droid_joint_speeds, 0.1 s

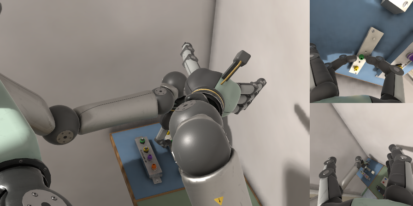R joints 57 46 -9 144 -84 -18 -123, 503 -109 1345, 73 62 -29, 50 -77 -40, 126, tips 0 -75 145, 23 74 147, 0 74 147, -23 74 147. L joints 32 -4 -6 58 32 -90 -19, 636 205 795, 1 0 -100, -99 -10 -1, 20, tips 0 19 129, 23 -102 129, 0 -18 130, -23 -103 129. Torso joints 817. Base. Camera 16 -624 1902, 41 62 -67, 84 -55 1

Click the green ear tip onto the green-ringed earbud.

[0.00, 0.00, 0.00, 0.00, 0.00, 0.00, 0.00, 0.00, 0.000, 0.000, 0.000, 0.000, 0.000, 0.000, 0.000, 0.000, 0.000, 0.000, 0.000, 0.000, 0.02, -0.02, 0.03, -0.06, -0.02, 0.05, 0.00, 0.84, 0.000, 0.000, 0.000, 0.000, 0.000, 0.000, 0.000, 0.000, 0.000, 0.000, 0.000, 0.000, 0.000, 0.000, 0.000, 0.00]
